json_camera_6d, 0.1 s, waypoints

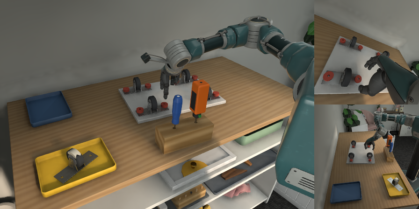R 31 -55 944, -8 84 53, -4 -54 84, 59, tips 15 10 124, 24 84 125, 6 84 126, -10 40 66, -22 40 59. Base. Camera 557, 3 -84 -54
{"arm": {"position": [0.031, -0.055, 0.944], "rotation": [-0.996, -0.043, -0.075, -0.040, -0.537, 0.843], "gripper": 0.059, "thumb": [0.015, 0.010, 0.124], "index": [0.024, 0.084, 0.125], "middle": [0.006, 0.084, 0.126], "ring": [-0.010, 0.040, 0.066], "little": [-0.022, 0.040, 0.059]}, "base": [0.000, 0.000, 0.000]}

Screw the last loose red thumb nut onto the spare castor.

{"arm": {"position": [0.031, -0.077, 0.930], "rotation": [-0.992, -0.087, -0.090, -0.029, -0.534, 0.845], "gripper": 0.060, "thumb": [0.015, 0.009, 0.124], "index": [0.024, 0.085, 0.125], "middle": [0.006, 0.085, 0.126], "ring": [-0.010, 0.040, 0.065], "little": [-0.021, 0.040, 0.059]}, "base": [0.000, 0.000, 0.001]}
